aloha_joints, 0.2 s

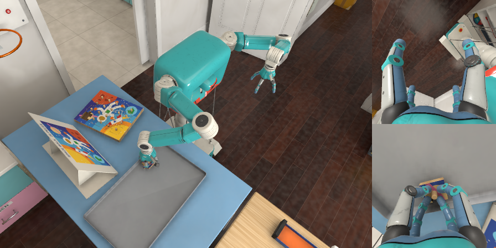R joints 106 29 127 139 -83 -65 3, 162 -512 31, -1 0 -100, -84 -54 1, 19, tips 0 -16 123, 17 0 123, 0 17 123, -17 0 123. L joints 81 59 -43 122 -75 110 -7, 368 205 211, 0 0 -100, 0 -100 0, 126, tips 0 73 123, 73 0 123, 0 -73 123, -73 0 123. Torso joints 326. Base. Camera 677 -901 1277, -35 46 -82, 76 65 5
[1.413, 1.025, -0.749, 2.127, -1.304, 1.928, -0.122, 1.00, 0.000, 0.073, 0.123, 0.073, 0.000, 0.123, 0.000, -0.073, 0.123, -0.073, 0.000, 0.123, 1.846, 0.505, 2.218, 2.423, -1.446, -1.134, 0.051, 0.15, 0.000, -0.016, 0.123, 0.017, 0.000, 0.123, 0.000, 0.017, 0.123, -0.017, 0.000, 0.123, 0.326, 0.000, 0.000, 0.000]

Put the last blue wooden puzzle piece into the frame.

[1.414, 1.025, -0.749, 2.127, -1.304, 1.928, -0.122, 1.00, 0.000, 0.073, 0.123, 0.073, 0.000, 0.123, 0.000, -0.073, 0.123, -0.073, 0.000, 0.123, 1.840, 0.508, 2.225, 2.422, -1.436, -1.133, 0.045, 0.08, 0.000, -0.011, 0.123, 0.011, 0.000, 0.123, 0.000, 0.011, 0.123, -0.012, 0.000, 0.123, 0.326, 0.000, 0.000, 0.000]
